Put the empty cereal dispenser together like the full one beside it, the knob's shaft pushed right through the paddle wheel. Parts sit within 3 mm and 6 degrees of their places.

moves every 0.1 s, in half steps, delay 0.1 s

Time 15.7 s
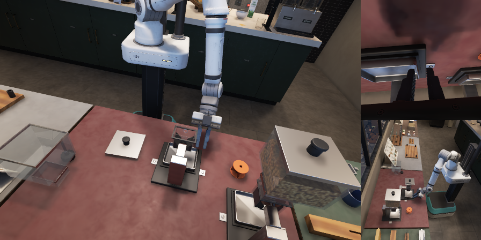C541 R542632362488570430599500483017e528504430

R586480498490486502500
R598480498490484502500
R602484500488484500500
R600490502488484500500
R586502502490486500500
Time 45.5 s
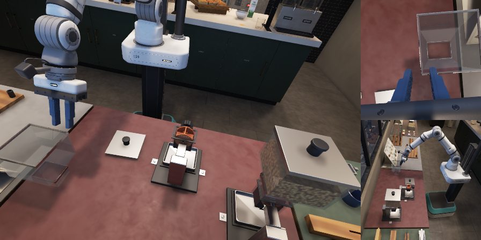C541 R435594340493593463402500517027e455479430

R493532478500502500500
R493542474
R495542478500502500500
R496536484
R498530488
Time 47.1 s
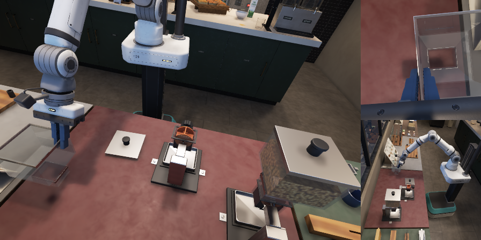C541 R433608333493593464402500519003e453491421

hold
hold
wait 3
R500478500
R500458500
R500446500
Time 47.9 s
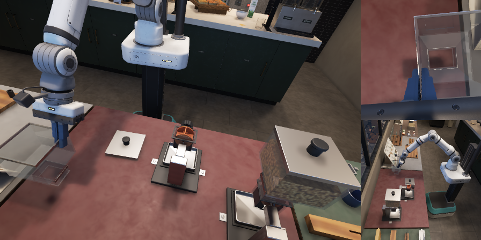C541 R433606333493593464402500519002e453490421

R506450502498498502500
R520456506500496502500
R538458513500492504500
R559456523500486506500
R575452530500482506500
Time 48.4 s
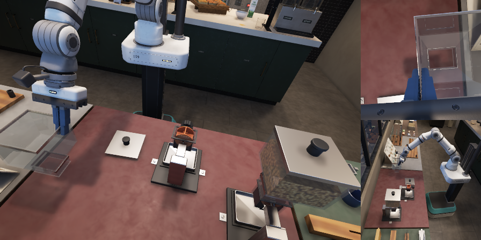C541 R438594335493593463401499515002e456483427

R585452538502480508500
R589456544502480508500
R589458548500480506500
R589456548498482506500
R587454548498484504500
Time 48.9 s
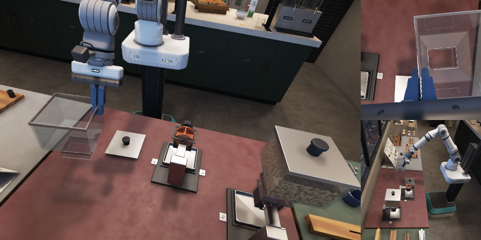C541 R461583346494593463400493497002e468470437

R587454548496486504500
R587454550494490502500
R587452550494492500500
R587452548494496498500
R587454546494500496500
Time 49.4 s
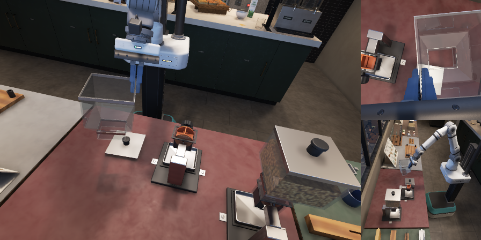C541 R484571359497591458401491488002e478459453

R589458544496504496500
R593462544498510494500
R595466540502516492500
R597470538506522492500
R599474530506526494500
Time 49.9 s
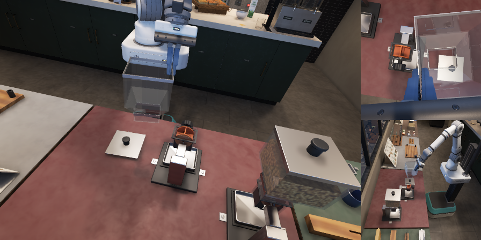C541 R508561370498591458400496497002e485454465

R602480520506528494500
R596490506506524496500
R584500492504518498500
R566510480502510498500
R549512477500506498500
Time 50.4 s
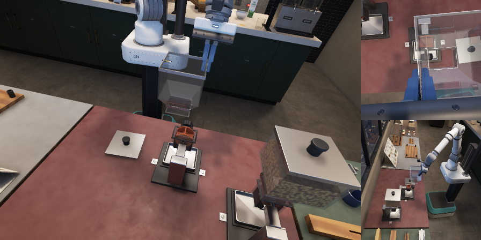C541 R533558373493593464402500518002e495456464

R524508485
R508502494
hold
hold
hold
R501502476498500504500
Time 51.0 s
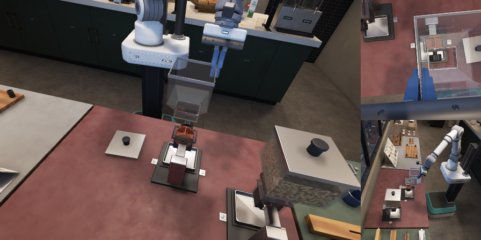C541 R537560370494593464402501519002e499459460

R503506454496498506500
R505510446
R505512452496500504500
R503510466
R502512480496500504500
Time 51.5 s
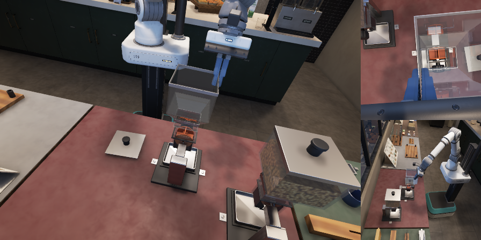C541 R538562360491592462402498519002e502464453

R504514494496500504500
R508514506494500506500
R508512508496500506500
R506510504498500504500
R498506498
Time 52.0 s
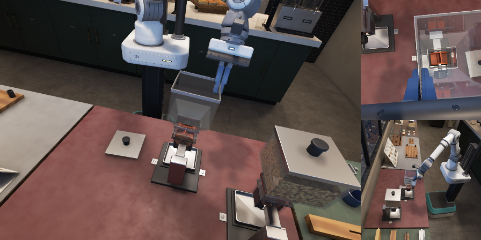C541 R540566358488590459402496519002e505466451

R494502498
R492500498
R492500496
R492500494502500498500
R490500492504500496500
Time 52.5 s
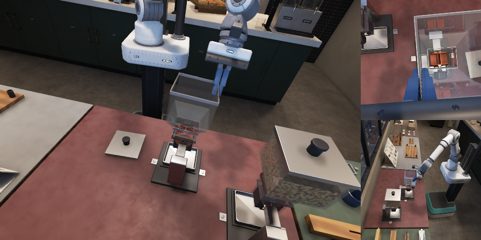C541 R539568357488590459402496519002e505467450

R492502492504500496500
R494506494504500498500
R496508496502500498500
R496510498
hold
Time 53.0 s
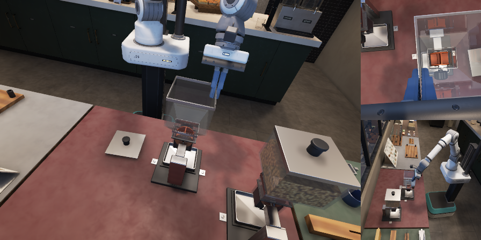C541 R537569356493593463402500519002e503468448

hold
R500504500
hold
R500506500500500500517
hold
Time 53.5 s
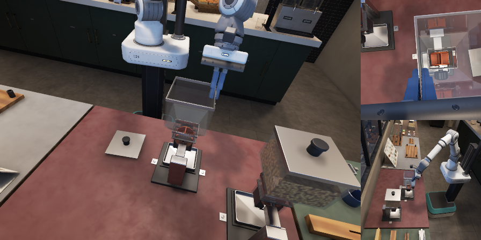C541 R537569356493593463402500519002e503468447

hold
hold
hold
hold
hold
R500472506
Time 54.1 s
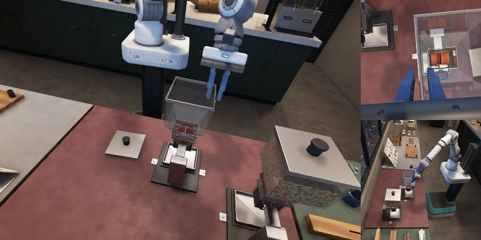C541 R537570356493593463402500519019e503468447

R502446510500500500532
R502436512
R498446514
R486460518494504498500
R471470529488508496500
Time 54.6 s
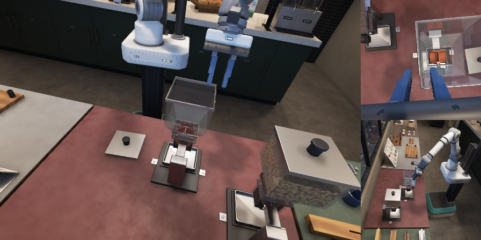C541 R537559358493593463402500519034e501464452

R455482547482512494500
R443494561480512492500
R434514570484508494500
R430530572492502496500
R428548566502496504500
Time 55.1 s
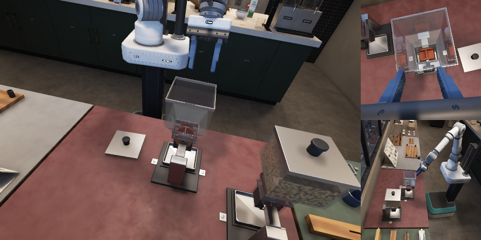C541 R525556371495587451404509526051e492454468

R425558560508490512500
R421566550514486518500
R417570542516488520500
R417576526516494518500
R422580510516502512500
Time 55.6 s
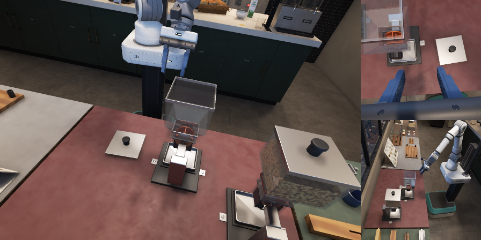C541 R505571385489589456402497518051e486452470

R426582490512512504500
R431584474508522500500
R435584464504530496500
R441584461502534492500
R445586461500534490500
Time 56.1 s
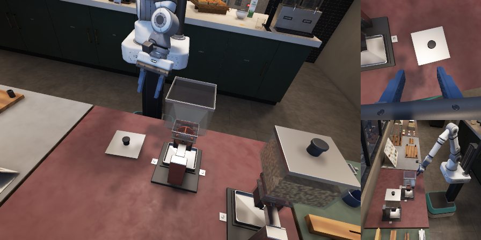C541 R486593382481593467405492530051e485461451

R447588465498532490500
R453590473498526492500
R462586479500522494500
R476572487500514496500
R488554494500508496500
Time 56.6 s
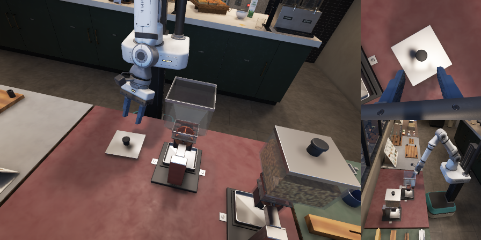C541 R473617374481594473416499554051e480477430

R496530500
hold
hold
R500498500
R498502498
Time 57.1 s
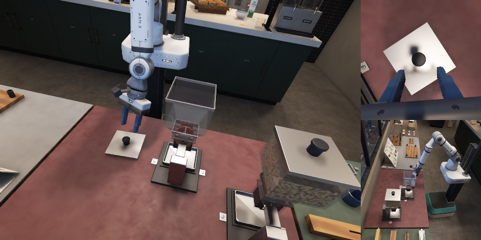C541 R471624373482595473418500557051e479483425

R496516488
R492532480
R491542478498500500500
R490544482
R492538486
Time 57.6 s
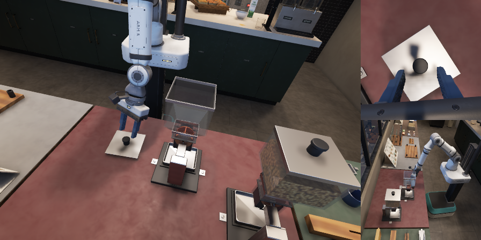C541 R470630370482595473418500557051e478488420

R494530490
R494524492
R496520494
hold
hold
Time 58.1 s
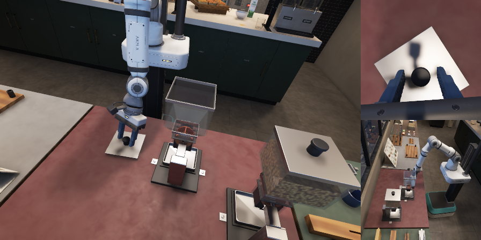C541 R468638367482594473418501557051e477496416

hold
R500500500
R500500500500500500460
R500500500500500500460
R500500500500500500460
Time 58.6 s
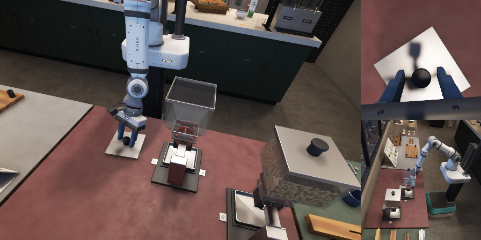C541 R468639367482594472418501557049e477496415

R500500500500500500460
hold
hold
hold
hold
R500482500
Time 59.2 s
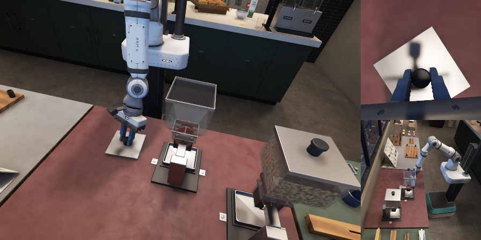C541 R468639367482594472418501557028e477496415

R498462500
R498440500500500502500
R500424500498498502500
R500408498496492506500
R498398498494488508500
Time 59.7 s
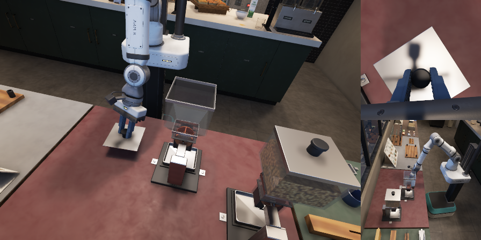C541 R468625367481594471417500556028e477487421

R498394494492490510500
R498394488492492512500
R498394480492496516500
R501394476492502516500
R505394478492506514500
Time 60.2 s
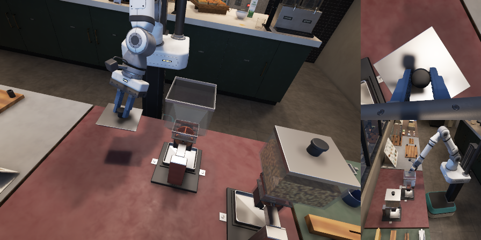C541 R467597364473589463413494550028e478470437

R510394482494506510500
R516394488498508508500
R524396495500508506500
R536400503504508502500
R544404513506508496500
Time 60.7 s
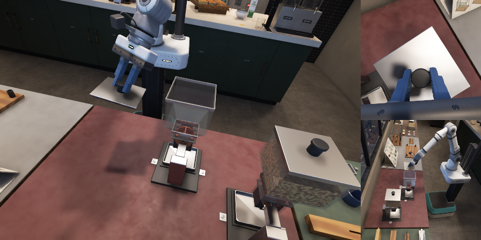C541 R472570361464585463418490556028e481460451

R554412521506506490500
R559424527508504488500
R561444529508506486500
R561464527506506484500
R564486522504506484500
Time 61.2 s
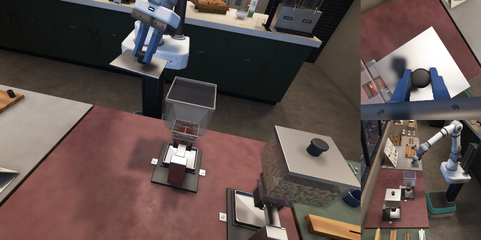C541 R486551367471591470420494560028e483454463

R570500512504506484500
R578510500504504488500
R580516490502502492500
R570516486500502496500
R552512487
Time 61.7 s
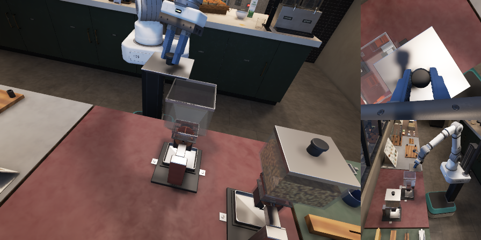C541 R506552368479594474422500562028e488455462

R528506493
hold
hold
hold
R500500500
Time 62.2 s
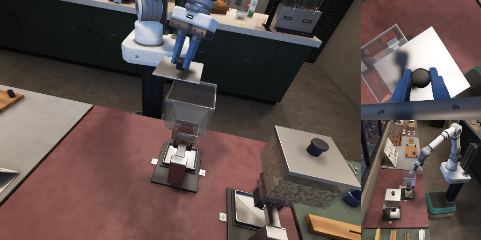C541 R511553367480594474422500563028e491457459

hold
R504500492
R515498476
R525500463
R529500455
R529502455
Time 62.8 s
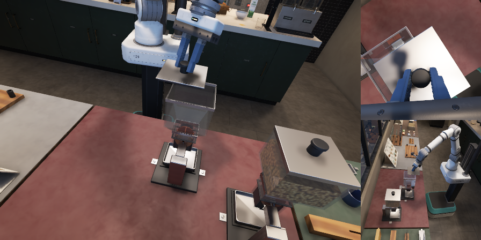C541 R515553361479594474422500563028e493460455

R529502455
R525506461
R517510474
R508514488
R504516496
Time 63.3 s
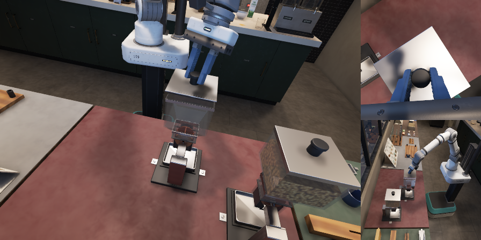C541 R520555352479594474422500563028e498466447

R502516500
R500516502
R498516502
R498516500
R500512500
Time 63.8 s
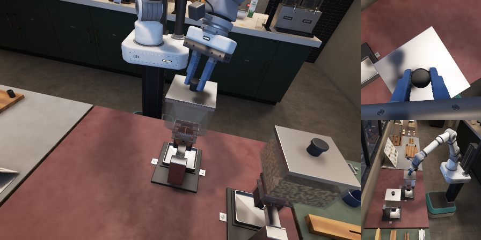C541 R521560351480594474422500563028e498468445

hold
hold
hold
R500506500502500500517
hold
hold
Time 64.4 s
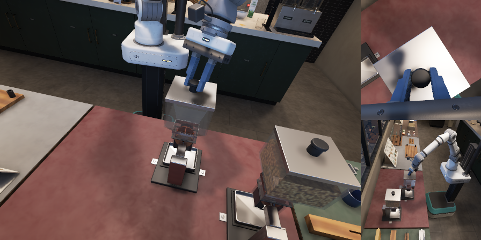C541 R521560351480594474422501563028e499468445

hold
hold
hold
hold
hold
R502478502
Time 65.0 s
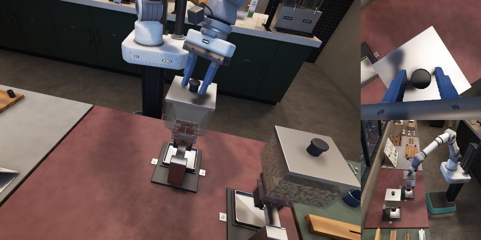C541 R521561351479595475422500563045e499468444

R504456506
R504446510
R502448514
R497442522
R491434530
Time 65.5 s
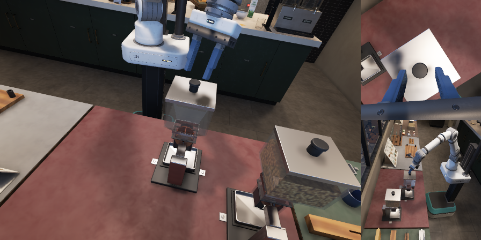C541 R521550354479594475422500563045e497465448

R489436532
R491450526
R496474514
hold
R500498500
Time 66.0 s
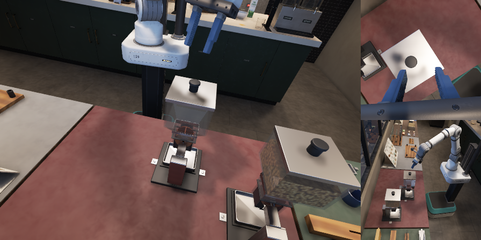C541 R519538360480595474422500563045e494459456

hold
hold
hold
hold
hold
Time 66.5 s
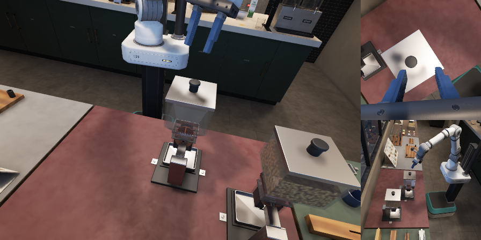C541 R520538360479595475422500563045e494459456

hold
hold
hold
hold
hold
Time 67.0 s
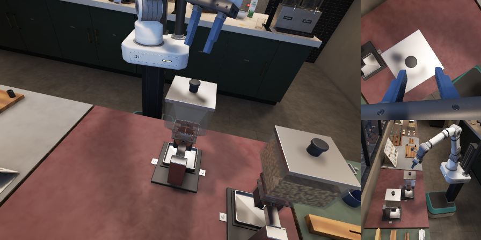C541 R519538360479595475422500563045e494459456

done
